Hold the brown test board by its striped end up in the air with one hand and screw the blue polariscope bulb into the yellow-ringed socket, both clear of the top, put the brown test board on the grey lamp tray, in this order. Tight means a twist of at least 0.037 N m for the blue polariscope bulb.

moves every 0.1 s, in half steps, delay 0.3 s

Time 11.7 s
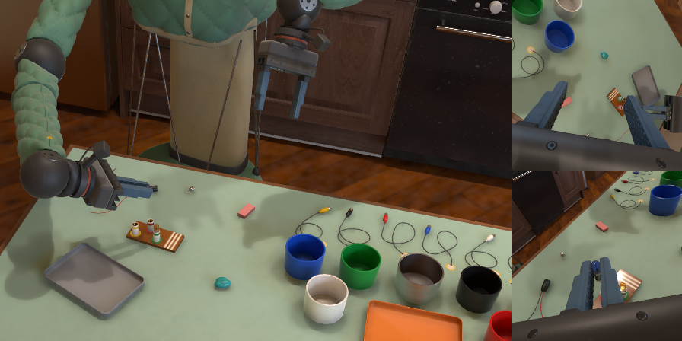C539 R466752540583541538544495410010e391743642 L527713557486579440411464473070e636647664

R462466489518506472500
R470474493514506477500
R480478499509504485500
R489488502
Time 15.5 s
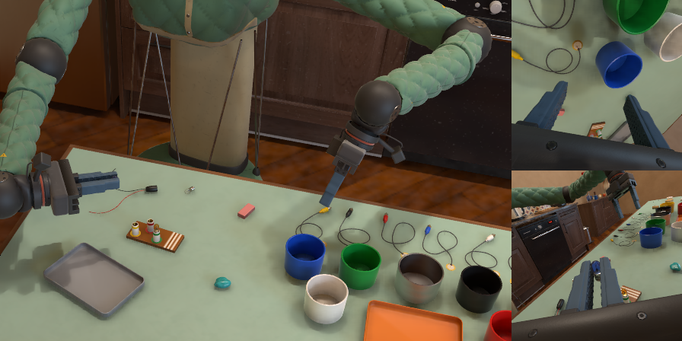C539 R453742535593506536537500407010e392743642 L554753540464589472474462411070e643722660

L416518488518502512500e432556435
L413514490518504510500e428548432
L411510491517504508500e430538436
L409504492514504507500e428532437
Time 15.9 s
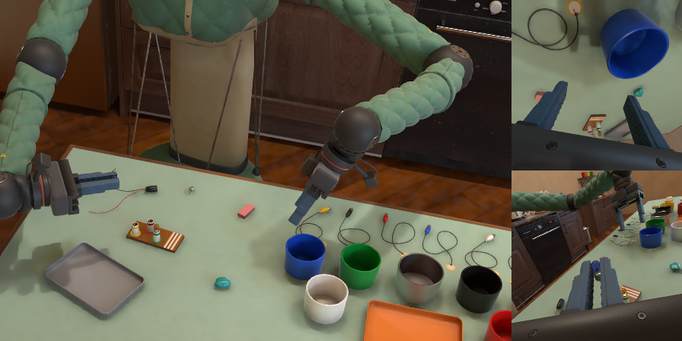C539 R453742535593506536537500407010e392743642 L539760536454588485478473406070e633734649

L412500493514506507500e428528440
L416496495513506506500e430522443
L418492498512506504500e431516445
L421490499511506502500e432512446
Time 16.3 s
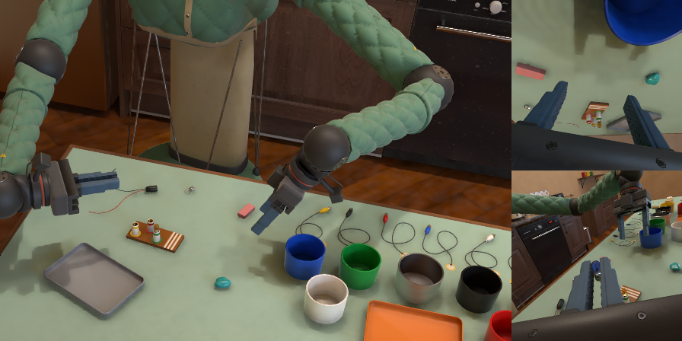C539 R453742535593506537537500407010e392743642 L520763534448586497477483404070e620741637

L426486500509506503500e435508451
L432486501508506502500e439508456
L437486502508506502500e442502459
L444486502507504500500e447500463
